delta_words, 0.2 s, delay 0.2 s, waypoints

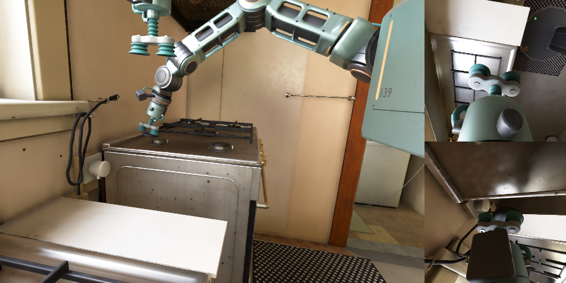R -214 123 723, -39 92 8, 89 40 -22, 0. L -96 -61 358, -3 100 7, 96 5 -29, 40. Camera 304, 1 20 98, 100 -5 0

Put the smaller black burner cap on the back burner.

R left 1 down 3 away 99 tipnear 1 cw 8 tipright 2 L left 1
